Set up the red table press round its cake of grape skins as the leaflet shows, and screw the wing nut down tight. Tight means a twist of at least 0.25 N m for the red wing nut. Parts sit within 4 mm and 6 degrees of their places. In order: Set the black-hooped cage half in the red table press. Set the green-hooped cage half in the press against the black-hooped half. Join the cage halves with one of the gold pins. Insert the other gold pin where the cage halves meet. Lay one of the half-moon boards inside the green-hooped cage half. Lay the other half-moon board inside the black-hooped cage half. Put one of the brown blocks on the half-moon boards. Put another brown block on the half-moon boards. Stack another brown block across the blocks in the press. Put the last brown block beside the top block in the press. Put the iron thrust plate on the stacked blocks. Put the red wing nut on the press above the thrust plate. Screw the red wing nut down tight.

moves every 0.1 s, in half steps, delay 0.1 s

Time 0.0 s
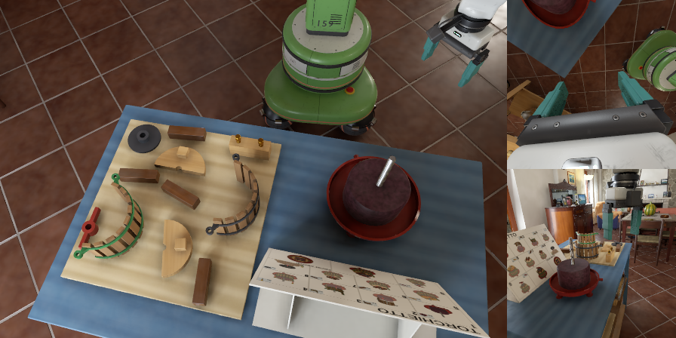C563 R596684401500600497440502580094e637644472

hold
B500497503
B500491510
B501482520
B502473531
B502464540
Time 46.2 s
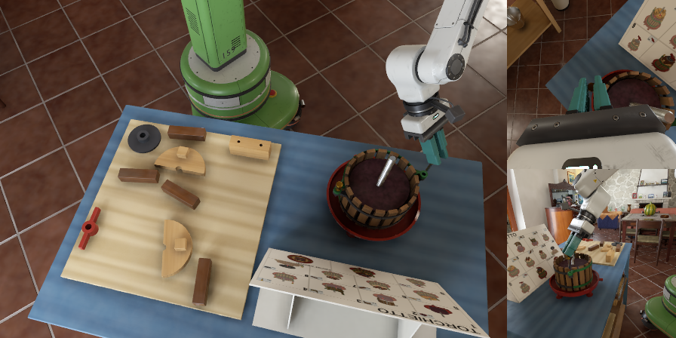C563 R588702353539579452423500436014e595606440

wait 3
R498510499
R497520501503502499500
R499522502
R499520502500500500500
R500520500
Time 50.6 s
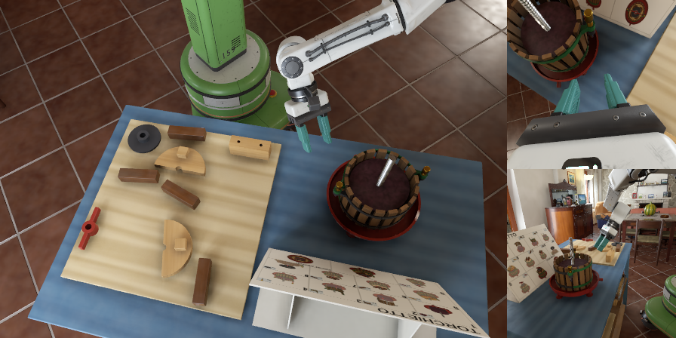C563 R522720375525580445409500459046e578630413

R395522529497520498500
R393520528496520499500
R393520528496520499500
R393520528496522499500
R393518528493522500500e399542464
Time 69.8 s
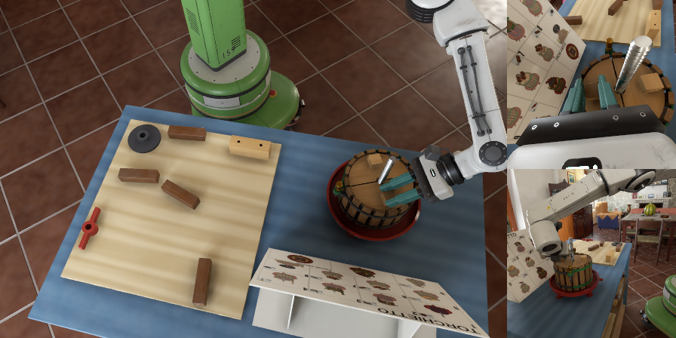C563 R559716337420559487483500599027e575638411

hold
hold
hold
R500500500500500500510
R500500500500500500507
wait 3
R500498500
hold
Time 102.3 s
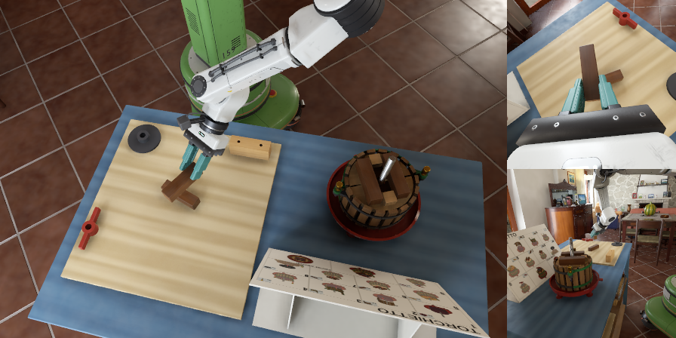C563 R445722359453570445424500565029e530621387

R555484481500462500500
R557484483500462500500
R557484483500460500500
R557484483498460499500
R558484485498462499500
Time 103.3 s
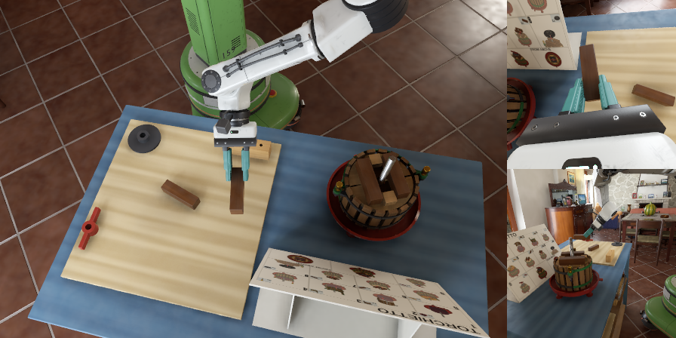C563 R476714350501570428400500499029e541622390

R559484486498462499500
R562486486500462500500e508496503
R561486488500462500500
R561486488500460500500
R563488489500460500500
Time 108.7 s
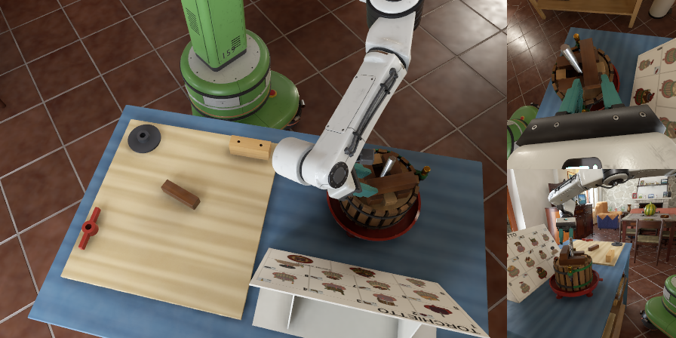C563 R546704340570571511516500401036e553631395

R393524487499514516500
R390530492499518516500
R390532497498518513500
R390534507499518509500e448516485
R390532514499520509500
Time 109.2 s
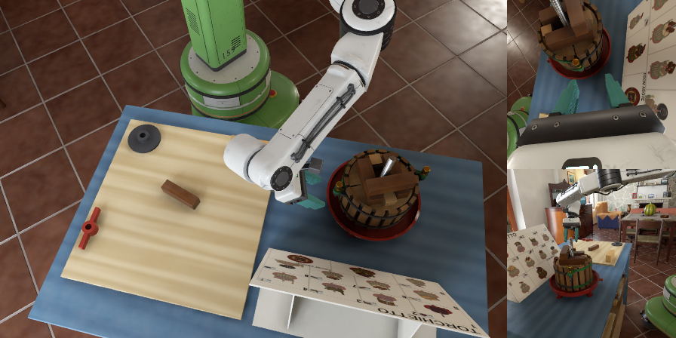C563 R518711338561579502502500400050e541637391

R393530520500520507500
R394530526502518508500
R394534533502518508500
R398532535500518507500
R398532535500518507500e442518497
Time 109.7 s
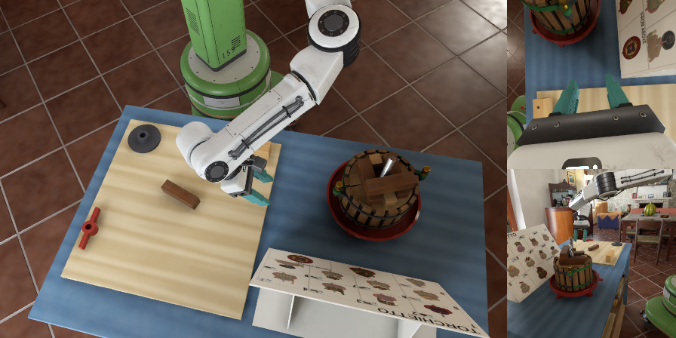C563 R489720345555583492485500401050e526643388

R396532537501520506500e438514500
R398532538501520506500
R396532537501518506500
R397530533501518506500
R395532532503518507500
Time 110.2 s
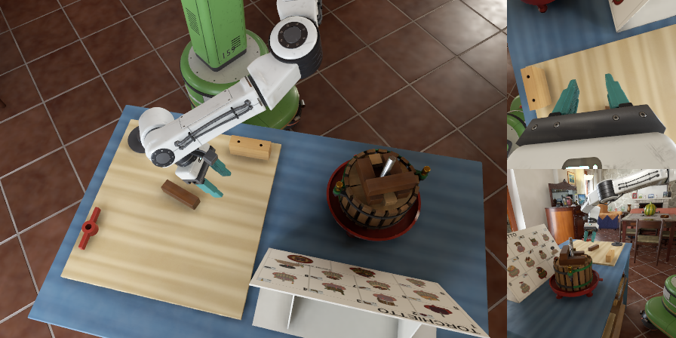C563 R461729354548586484468500405050e509649388

R395532529501520506500e412516516
R394534526502520504500
R395532524502518504500
R401534523501518506500
R420530519501516506500
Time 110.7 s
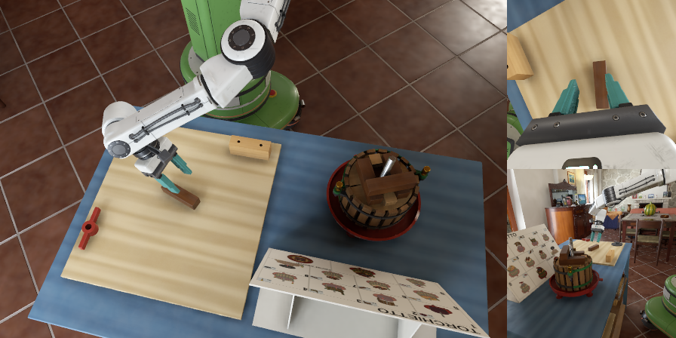C563 R433738362542588478452501412050e485654394

R445522511501510503500
R472512506
hold
hold
hold
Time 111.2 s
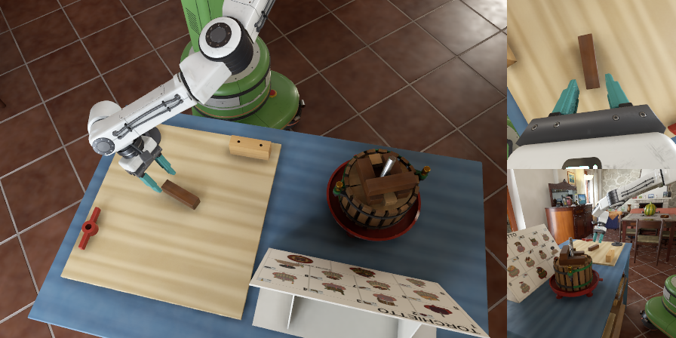C563 R423742364539589476447500415050e473657400

R498498499500502500500
hold
hold
hold
R508514496
R515530491
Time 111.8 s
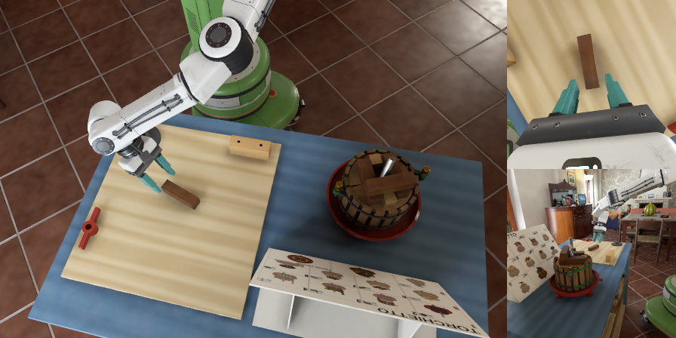C563 R423742364539589475446500416050e473657400

R518536490
R513530494501500503460
R508518496501500503460
R504508498500500500460
hold
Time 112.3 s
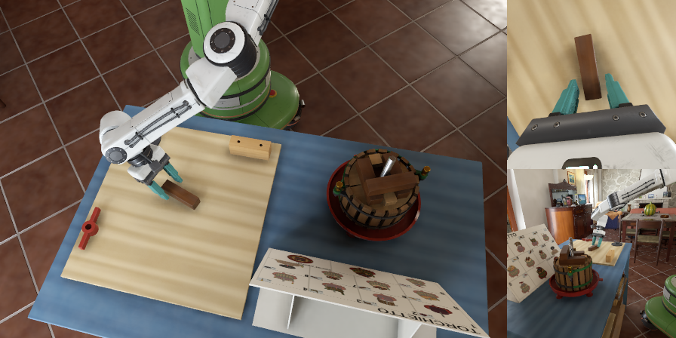C563 R427749362538589476446500416050e475661401

R500500500500500500460
R500498500500500500460
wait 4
R500500500
hold
hold
R504478501
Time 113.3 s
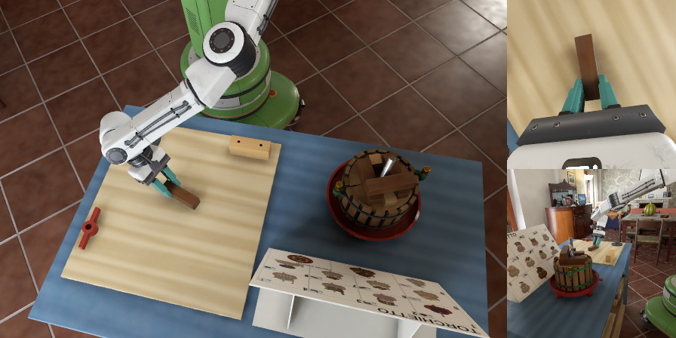C563 R427749362538589476446500416029e475661401

R514458500500498500500e528472475
R542444499500496500500
R570442499500492500500
R590446497500486500500
R598452500501482498500
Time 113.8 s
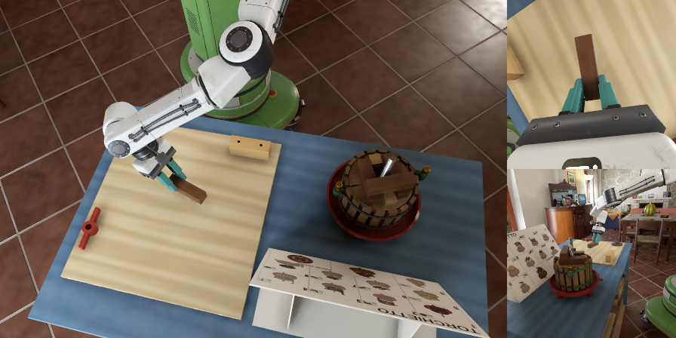C563 R435739361538589476448499414029e487655394

R603458501501482498500
R604460499501482498500e599474484
R604460499501482498500e598472490
R604460499501480498500e596474496
R604460499500480500500e597476502
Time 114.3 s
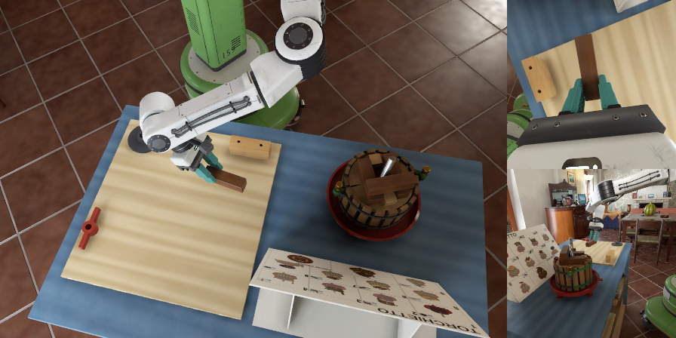C563 R462727361542589483462500407029e514649388

R604460499500482500500e595476508
R604460499501482498500e594476514
R602462498501482498500e589474518
R601462500500482500500e590472523
R603460501500482500500
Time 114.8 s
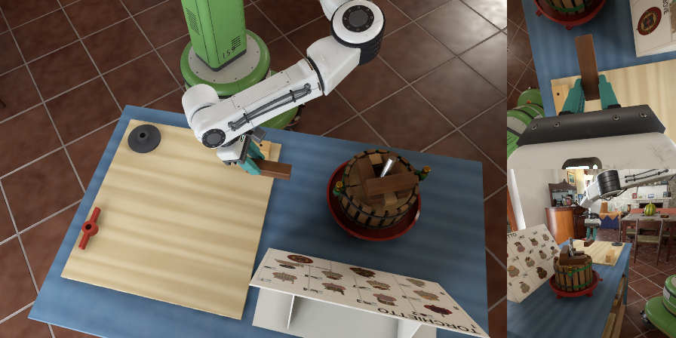C563 R490717361544589490479500402029e540642391

R602460498500482500500e578470530
R602462498501482498500e569450529
R604464499501482498500e566446531
R605468497500482500500e567462540
R604476495500482500500e563476542
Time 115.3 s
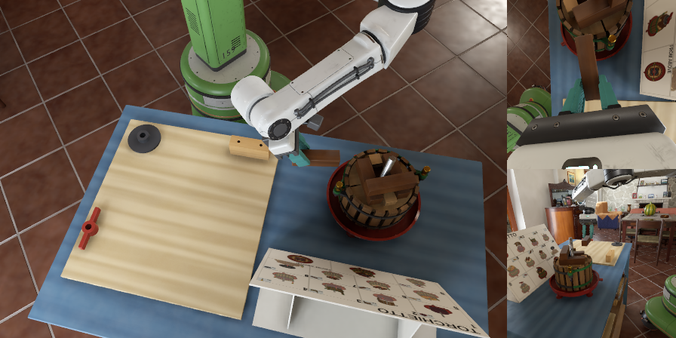C563 R517707361545589498496500400029e561631399

R604480492500482500500e555482541
R605492490501482498500e551488539
R600496487500482500500
R577506489500486500500
R555504489498490499500
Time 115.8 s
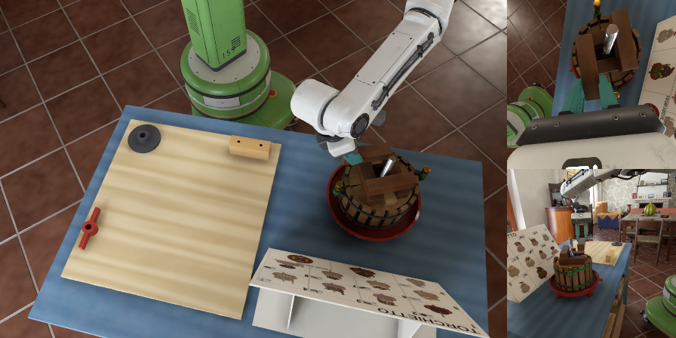C563 R545704358544589506513500401029e576627410

R529506495
hold
hold
R498498499
hold
hold
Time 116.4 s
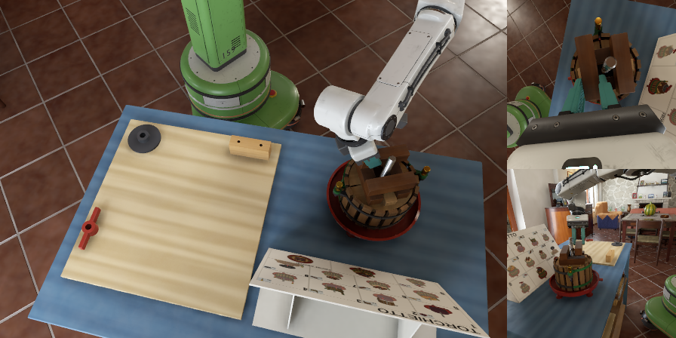C563 R553704357545589507517500401029e578628413

hold
R498508499502500501500
R498518496
R498522496
R498520499
R500512500
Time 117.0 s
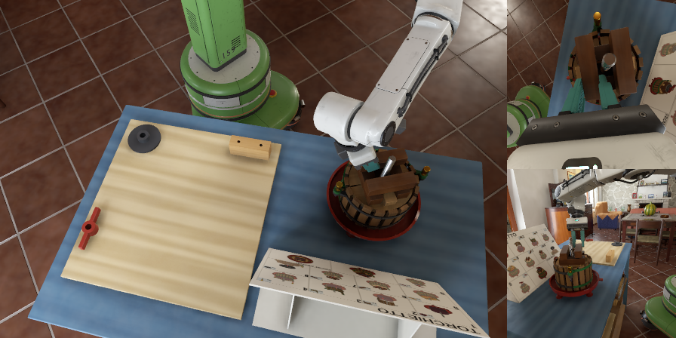C563 R553708356544589508517501401029e578630412

hold
hold
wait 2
R500500500501500498510
R500500500501500498507
hold
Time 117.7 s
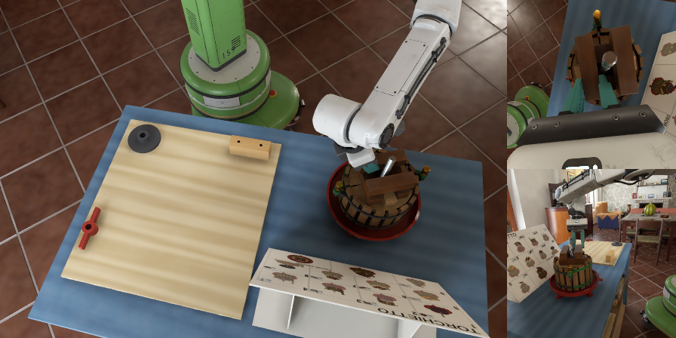C563 R553709356545589508517501401029e577631411

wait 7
R499498502
hold
hold
hold
R491480499
R477462499500502500520e494478494
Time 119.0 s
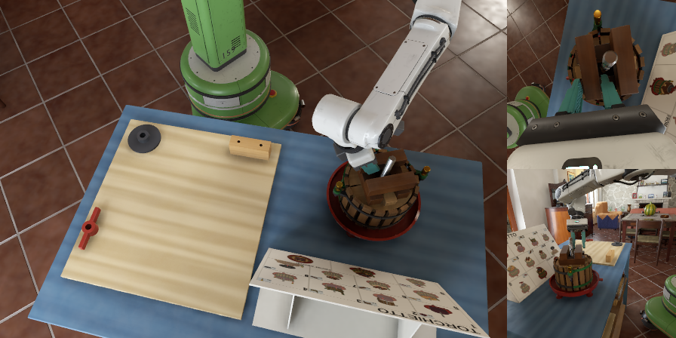C563 R553709356545589508517501401036e577631411

R455464506e487476487
R436478517500506500500e482486481
R417498527501514498500e469500475
R406508534501520498500e465504470
R402518536499526497500
